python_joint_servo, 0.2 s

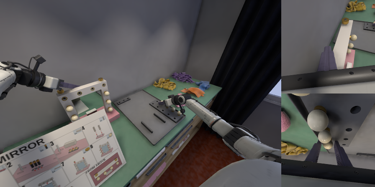R joints 20 49 -9 72 54 -41 -6, 631 -540 40, 76 -5 -65, 6 100 0, 42. L joints 105 -18 129 35 105 64 -77, 765 30 287, 48 -63 -61, -79 -61 0, 0. Torso joints 397. Base. Head -30 33. Camera 147 -44 567, 73 -42 -55, -50 -87 0
right.servo_j([0.346, 0.855, -0.163, 1.257, 0.939, -0.722, -0.108])
right.gripper.move(0.042)
left.servo_j([1.830, -0.320, 2.248, 0.603, 1.825, 1.116, -1.343])
left.gripper.move(0.000)
torso.move(0.397)
base.move(0.000, 0.000, 0.000)
head.move(-0.524, 0.577)

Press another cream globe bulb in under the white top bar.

right.servo_j([0.346, 0.856, -0.164, 1.258, 0.938, -0.723, -0.106])
right.gripper.move(0.002)
left.servo_j([1.827, -0.330, 2.254, 0.621, 1.825, 1.121, -1.353])
